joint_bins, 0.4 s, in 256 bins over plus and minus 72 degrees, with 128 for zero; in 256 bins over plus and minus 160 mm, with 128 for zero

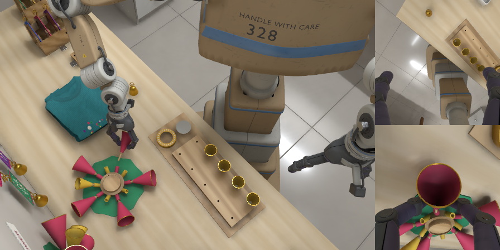R joints -19 69 -29 109 -27 -33 14, 236 -433 59, 30 2 -95, 29 95 11, 19, tips 0 -18 146, 0 17 146. L joints 124 2 -110 83 -76 36 -101, 399 91 426, 0 0 -100, 0 -100 0, 126, tips 0 75 146, 0 -74 147. Torso joints 633. Base. Camera 658 -201 1130, -43 -2 -90, -9 100 2

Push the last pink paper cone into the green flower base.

137 124 124 121 123 126 109 8 128 128 128 128 128 128 128 128 128 128 128 128 128 255 128 128 128 128 128 128 128 128 128 128
